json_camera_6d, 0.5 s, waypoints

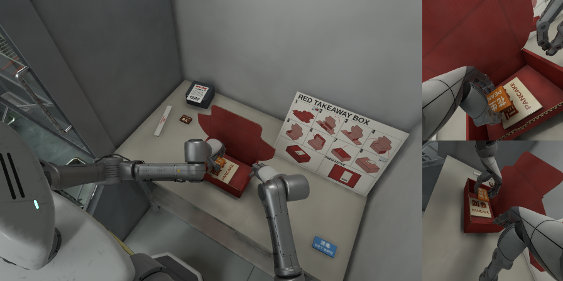R 188 181 997, 1 57 82, -40 -75 53, 104, tips 8 -17 129, 24 116 134, 6 120 131, -11 120 128. L 19 84 1101, 0 57 82, -53 70 -48, 50, tips 13 -16 134, 25 -81 135, 7 -82 135, -11 -83 131. Base. Camera 1827, -2 -57 -82
{"right": {"position": [0.188, 0.181, 0.997], "rotation": [-0.918, 0.331, -0.219, -0.397, -0.752, 0.526], "gripper": 0.104, "thumb": [0.008, -0.017, 0.129], "index": [0.024, 0.116, 0.134], "middle": [0.006, 0.120, 0.131], "ring": [-0.011, 0.120, 0.128]}, "left": {"position": [0.019, 0.084, 1.101], "rotation": [0.848, 0.434, -0.304, -0.530, 0.696, -0.484], "gripper": 0.050, "thumb": [0.013, -0.016, 0.134], "index": [0.025, -0.081, 0.135], "middle": [0.007, -0.082, 0.135], "ring": [-0.011, -0.083, 0.131]}, "base": [0.000, 0.000, 0.000]}

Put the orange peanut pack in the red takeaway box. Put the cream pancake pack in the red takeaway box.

{"right": {"position": [0.273, 0.241, 0.953], "rotation": [-0.999, 0.046, -0.014, -0.045, -0.816, 0.576], "gripper": 0.104, "thumb": [0.008, -0.018, 0.129], "index": [0.024, 0.120, 0.131], "middle": [0.006, 0.120, 0.132], "ring": [-0.011, 0.120, 0.128]}, "left": {"position": [0.021, 0.110, 1.137], "rotation": [0.847, 0.428, -0.315, -0.531, 0.696, -0.483], "gripper": 0.035, "thumb": [0.014, -0.038, 0.130], "index": [0.024, -0.069, 0.133], "middle": [0.006, -0.075, 0.134], "ring": [-0.011, -0.079, 0.130]}, "base": [0.000, 0.000, 0.000]}
